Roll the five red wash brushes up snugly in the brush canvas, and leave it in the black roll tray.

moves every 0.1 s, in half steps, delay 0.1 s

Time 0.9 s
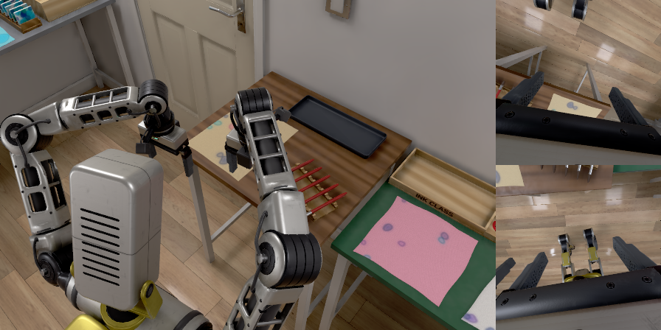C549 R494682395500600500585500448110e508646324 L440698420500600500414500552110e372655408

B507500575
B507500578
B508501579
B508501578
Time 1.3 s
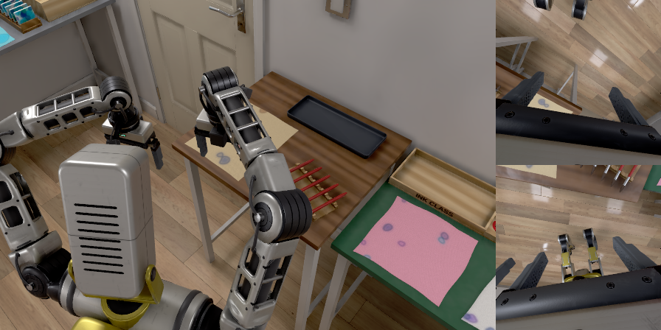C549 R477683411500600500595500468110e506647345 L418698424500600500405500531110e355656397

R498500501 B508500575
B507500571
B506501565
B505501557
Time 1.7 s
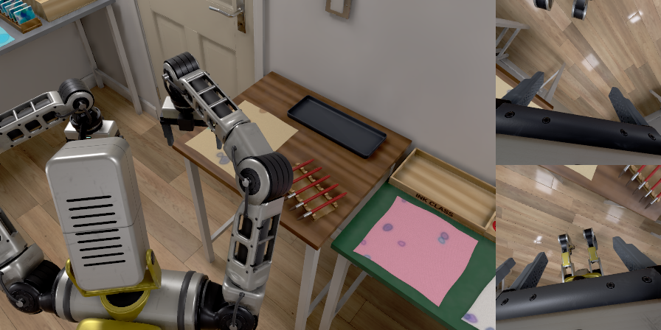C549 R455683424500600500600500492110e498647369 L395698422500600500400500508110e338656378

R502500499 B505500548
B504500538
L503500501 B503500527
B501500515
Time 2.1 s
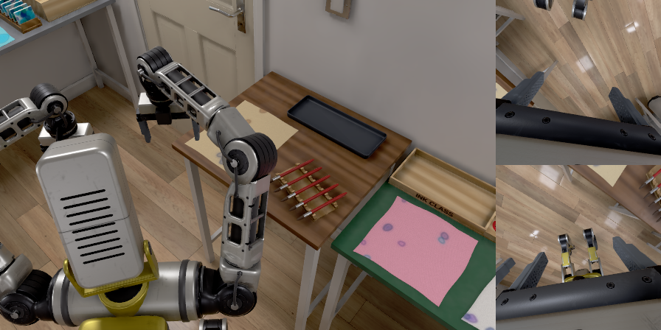C549 R443683428500600500600500504110e492647379 L384698419500600500400500496110e333656369

R502500499 L503500501 B502500505
B510500499
B523500498
B536500499
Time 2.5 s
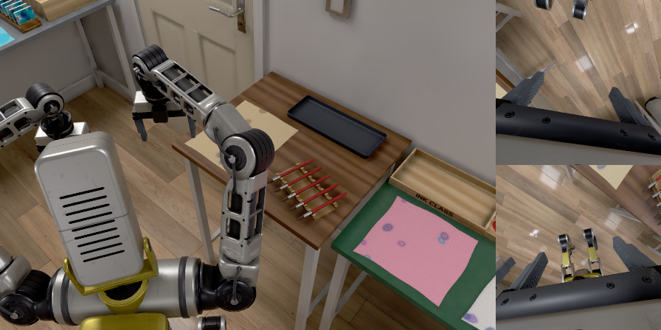C549 R443682430500600500600500505110e492647381 L383698421500600501400500495110e333655370

B547500499
B555500499
B561500498
B564500498
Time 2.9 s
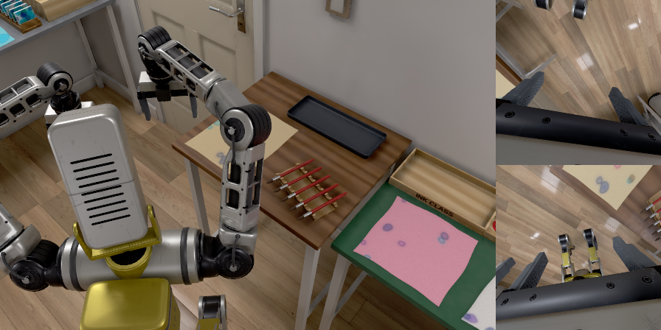C549 R442682451500600500600500504110e491646399 L383698442500600500400500495110e332655389

L500500500 B565500498
B562500499
B557500499
B549500499
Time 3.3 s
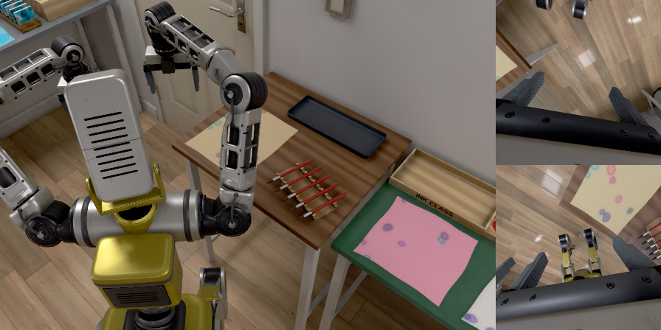C549 R441683482500600500600500504110e490647432 L382698473500600500400500496110e331655423

B540500499
B528500499
B516500499
B505500497
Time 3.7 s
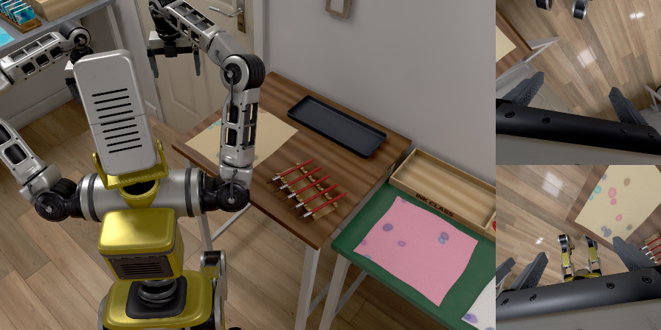C549 R441683495500600500600500504110e490647444 L381698486500600500400500496110e331655435

B500500491
B500500480
R503500501 B502500468
B504499457
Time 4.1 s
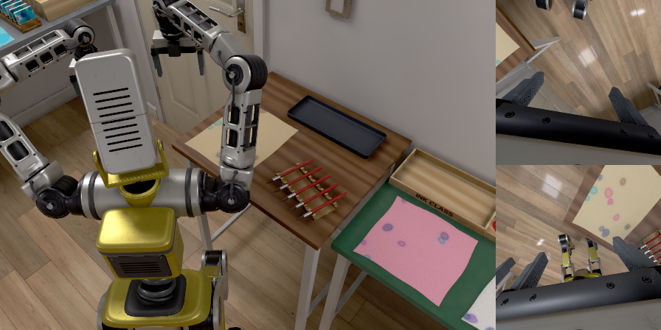C549 R445682494500600500600500500110e491647443 L385698488500600500400500500110e332655439

R502500499 L503500501 B505499447
R502500499 B505500439
B505500432
B506500426
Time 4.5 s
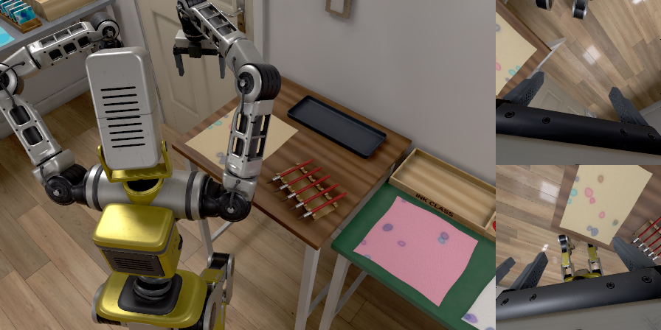C549 R461683491500600500599500483110e498647435 L401698495500600500401500516110e340655455

L502500499 B506500422
B506500421
B506499421
B506499422
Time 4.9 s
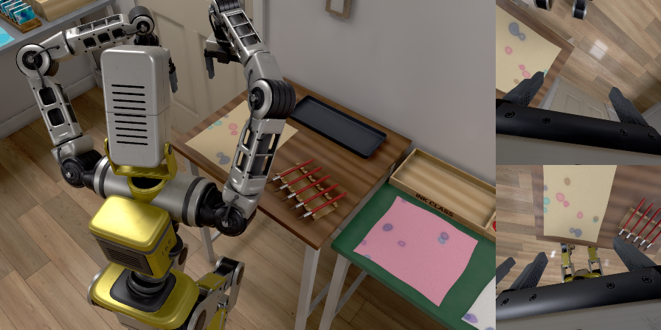C549 R485682482500600500591500458110e507647415 L428698501500600500409500541110e361655479

B506500425
B506500431
B505500438
B504500446
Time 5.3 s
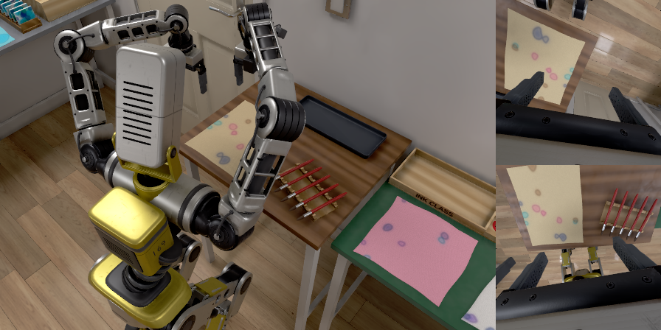C549 R501682471500600500582500442110e509647404 L448698501500600500418500558110e376655491

B503500454
L498500501 B503500465
B502500476
L498500501 B501500488
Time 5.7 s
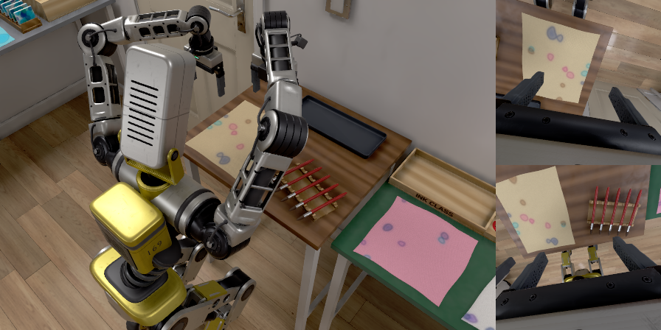C549 R510683462500600500573500432110e510647392 L462698498500600500427500568110e391655499

R498500501 L496500502
hold
hold
hold
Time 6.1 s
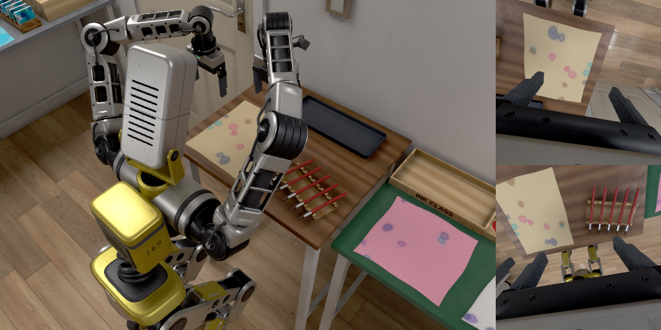C549 R510683461500600500573500431110e509647392 L462698498500600500427500568110e391656500

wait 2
L502500495497500497500
L506498489493498494500
L512496482487496490500
L515494474481494486500e488504503
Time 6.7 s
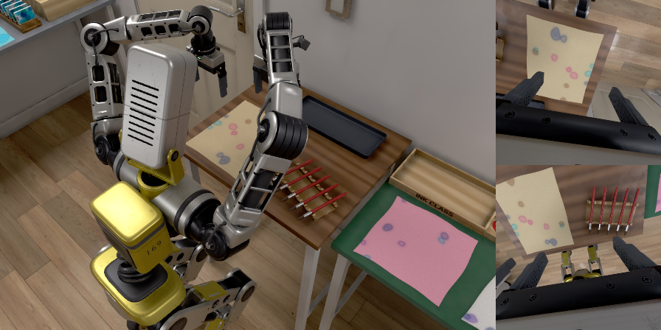C549 R510683461500600500573500431110e509647392 L463698497502600498427503568110e391656500

L519490466477490481500e483504501
L524482460471488477500e480506504
L528472454465488473500e477510507
L529462449460484471500e473512509
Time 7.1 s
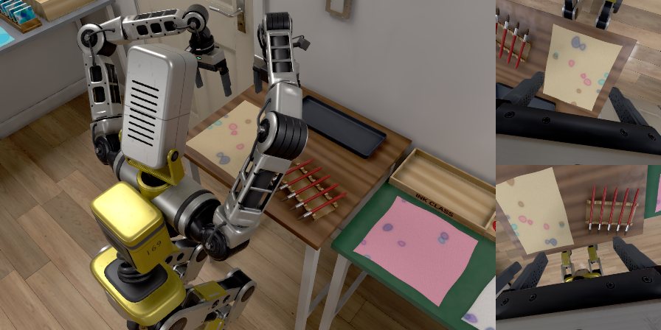C549 R510683461500600500573500431110e509647392 L467695490516597482424524561110e388657501

L530450446453480470500e472516510
L532436446446478468500e470518510
L531424450442476470500e470520510
L539424458437472474500e479518511
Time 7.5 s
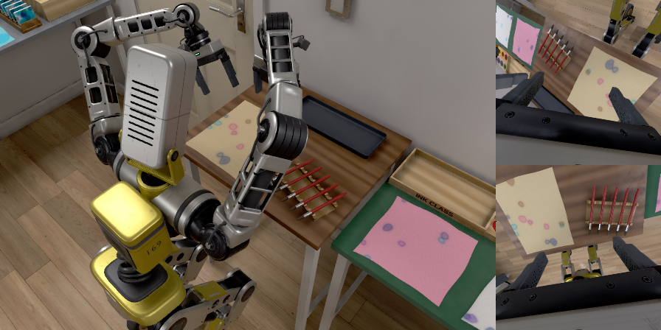C549 R510683461500600500573500431110e509647392 L474685479541580455427558536110e382660502

L550430469433466480500
L556432483429462486500
L553428497424462490500
L549422514417460493500e493520514
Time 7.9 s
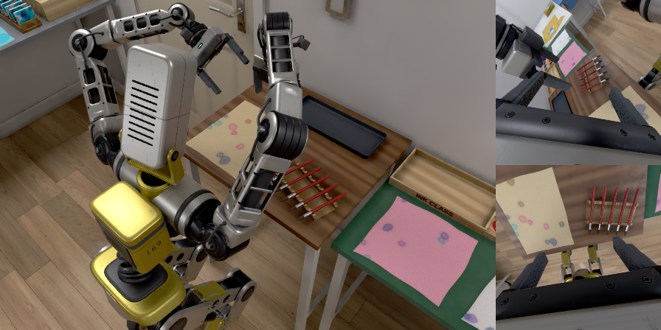C549 R510683461500600500573500431110e509647392 L484669472564545438434574486110e379664505

L547426535412458497500
L543434558408456502500
L539446579405454505500
L535462594402454508500
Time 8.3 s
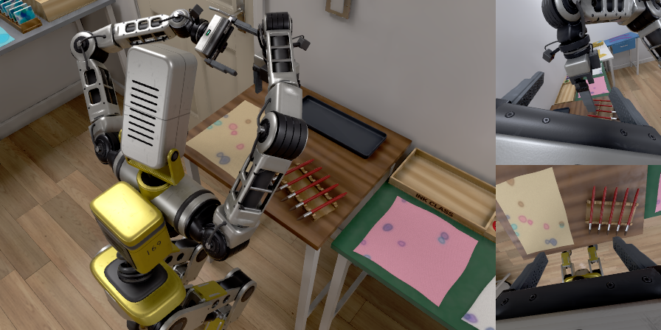C549 R510683461500600500573500431110e509647392 L494654479584504446450546427110e378669508

L527482608400454509500
L519504618401454511500
L505520621406452513500
L493536618412452513500e485518506
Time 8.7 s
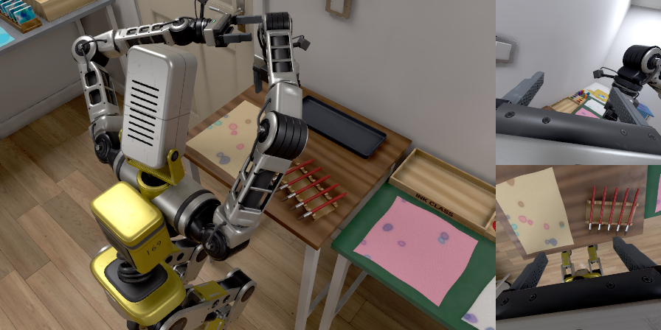C549 R510683461500600500573500431110e509647392 L500650501597483483479478405110e376674511

L482556609417452515500e487526510
L473582602418452521500e489526509
L464598584419454525500e487520505
L453610565423456528500e487518505
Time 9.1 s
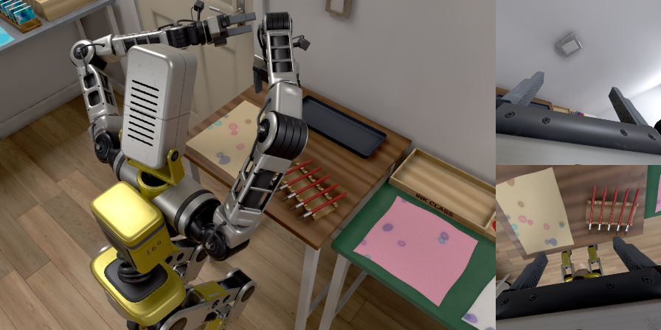C549 R510683461500600500573500431110e509647392 L496661525597498525515424437110e372678513

L443620545426458531500e487520505
L435624527432460535500e486518504
L430622508435464538500e488516503
L423616491440466538500e490516502
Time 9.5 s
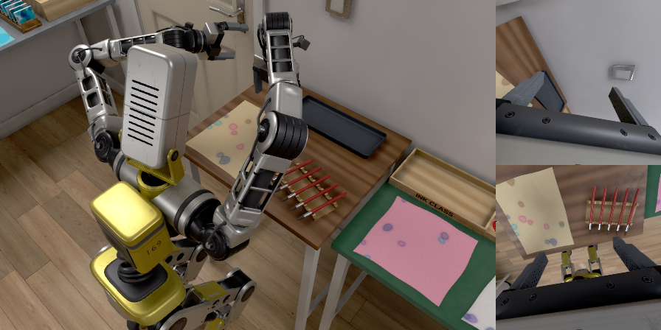C549 R510683461500600500573500431110e509647392 L484686535582537544544411494110e369683514

L419606477444470538500e487516501
L416596465450472540500e490514502
L414582460454476541500e492514501
L414568455459480541500
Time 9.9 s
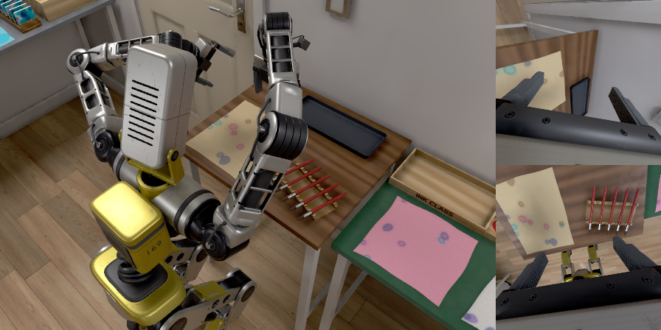C549 R510682461500600500573500431110e509646392 L465711529552578535564437544110e366687514

L418556454464482539500
L423544454470486536500
L428534456473488533500
L436526461476490532500
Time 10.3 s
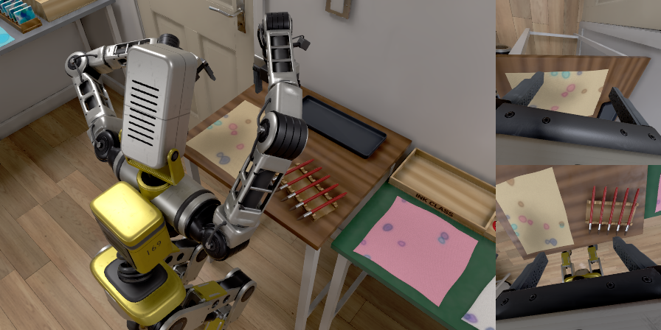C549 R510683461500600500573500431110e509647392 L448723519526595517570470565110e364689514

L443518467481492527500
L452512472484496524500
L460508477488496518500e499510503
L469504483491498515500
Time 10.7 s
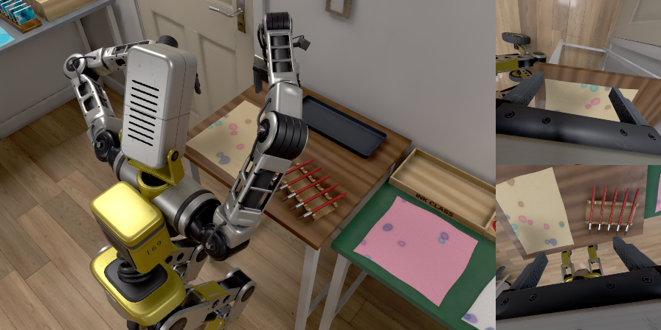C549 R510683461500600500573500431110e509647392 L436726512507600504570493571110e363691514

L478502488494498511500
L489502494
L497500497499500503500
hold
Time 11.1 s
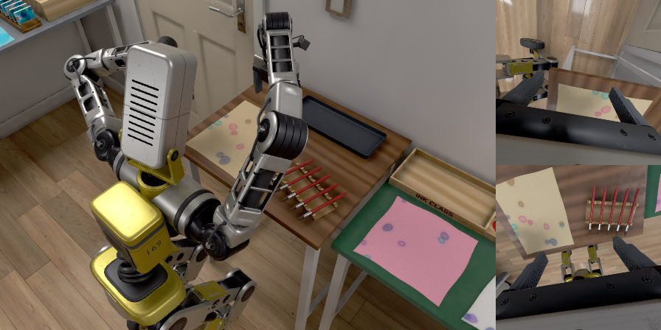C549 R510683461500600500573500431110e509646392 L432727510500600500569500572110e363691514

hold
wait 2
R495502504501502502500
R491504510504504505500
R483506516508506510500
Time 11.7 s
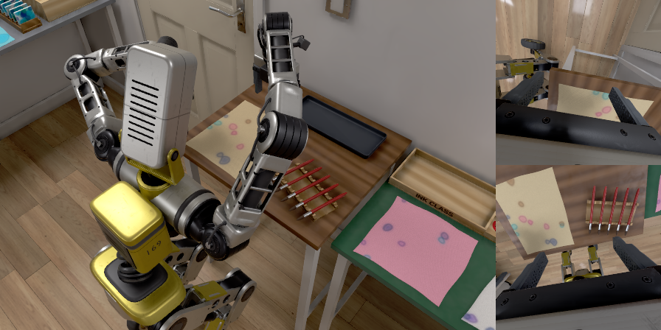C549 R510683462499600500572501431110e510647392 L432727510500600500569500572110e363691514

R476508521512510514500
R468508528514514518500
R461508536514518524500e504504500
R452506541517522530500e504504500
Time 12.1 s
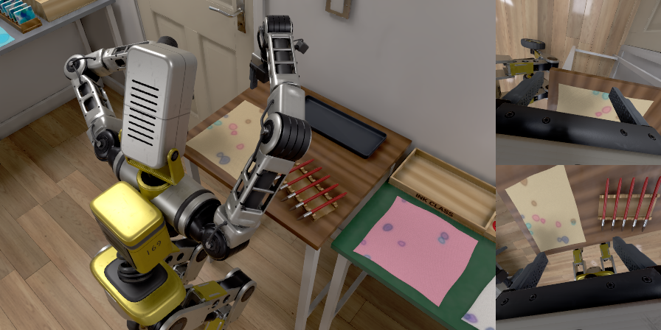C549 R504684467488599510565515426110e511647392 L432727510500600500569500572110e363691514

R447502544518526534500e510506498
R441496546517530541500e514506496 L500500500
R436488550515536548500
R435480553513540553500
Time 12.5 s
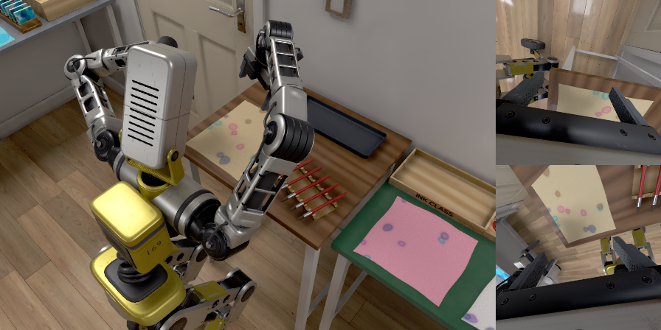C549 R494685475469592524546536419110e513648392 L432726510500600500569500572110e363691514

R435472553510544561500
R440460553507548569500
R446452553501552575500
R457444553494554580500
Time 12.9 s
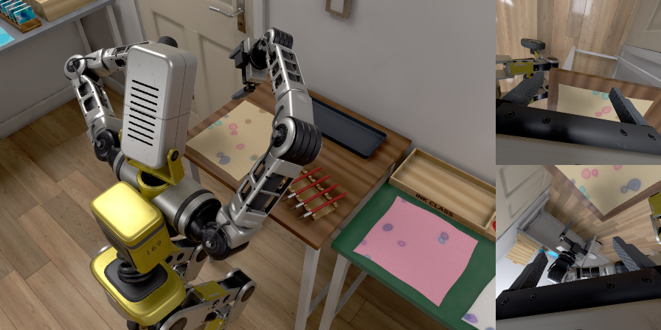C549 R479678488442566547490551415110e518651391 L432727510500600500569500572110e363691514

R472442553489556587500e515510494
R489442552483558594500
R510444550478558598500
R529452549472558600500
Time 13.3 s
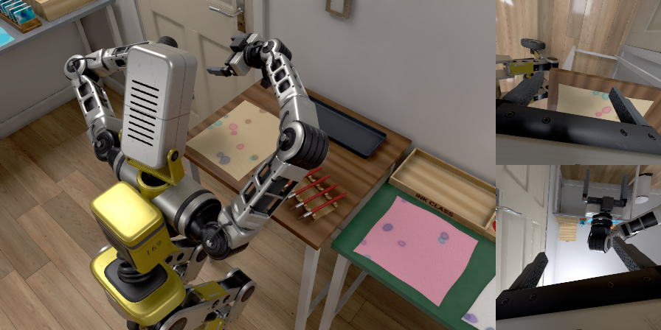C549 R473667498434535566437523425110e520653390 L432727510500600500569500572110e363691514

R547468545468558604500
R562484539465558608500
R577504533461560609500
R588524524459560610500
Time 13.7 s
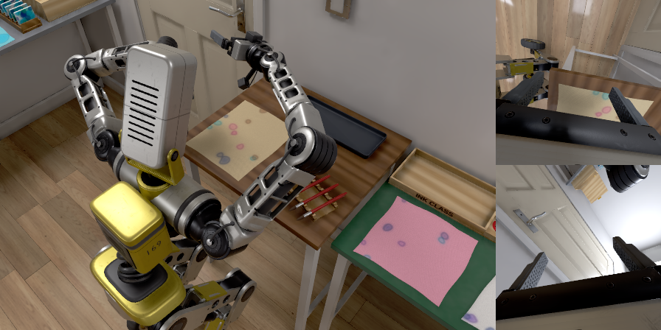C549 R482660508452508587422450462110e525656389 L432727510500600500569500572110e363691514

R594546513460562612500
R598566502460562612500e531528496
R597582488461564609500e524524494
R589594474461568605500e523524493
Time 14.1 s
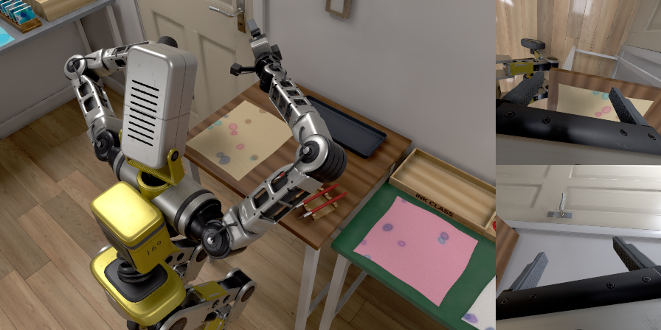C549 R502669511488512599482402510110e530661388 L432727510500600500569500572110e363691514

R580606458460570603500e524526494
R568610446461570599500e523526493
R557610433462572591500e523528493
R541606422463572583500e521528493
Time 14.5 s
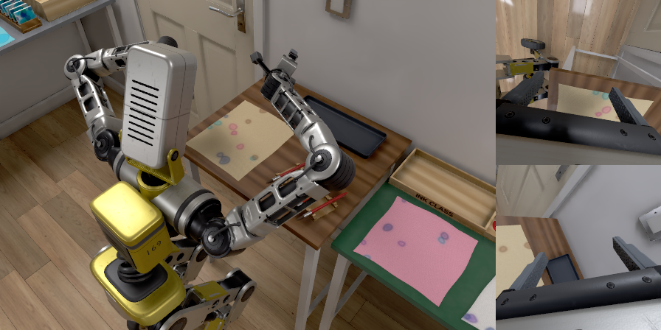C549 R519690503516543589563426524110e535667386 L432727510500600500569500572110e363691514

R527600415462570576500e521528493
R515590411461568568500e519528494
R504580410461564557500e517526493
R495566409462560548500e515524494
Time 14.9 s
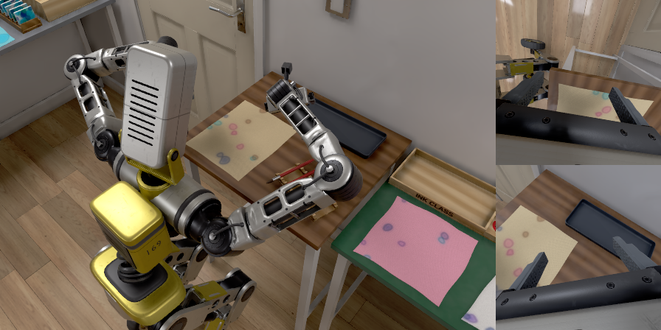C549 R526712485521577561597478494110e540673384 L432727510500600500569500572110e363691514

R491554411463556541500e512522493
R489542416464550534500e512520493
R487532423467542529500e511520495
R487524432469536524500e509518496
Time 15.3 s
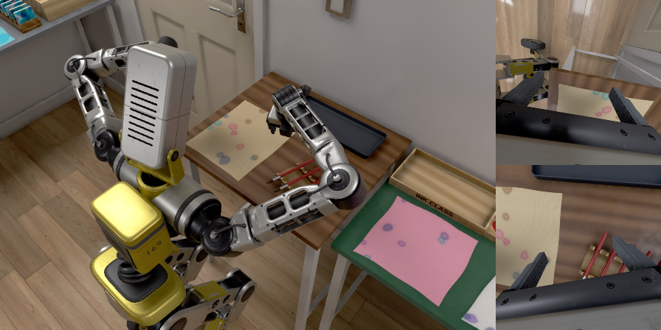C549 R524725464511596526588503453110e544679382 L432726510500600500569500572110e363691514

R489518442473530518500e506514498
R488510451477524512500e504510498
R490506461480520510500e504508498
R494506470485514506500e504506498
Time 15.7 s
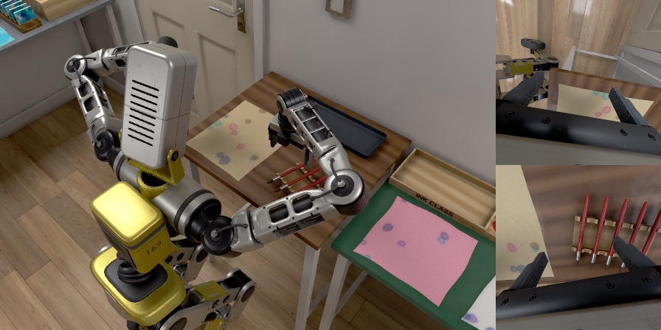C549 R521728452503600506576502435110e545682381 L432727510500600500569500572110e363691514

R497504482491508504500e502504499
R499502492494504502500
hold
R500500500500500500500
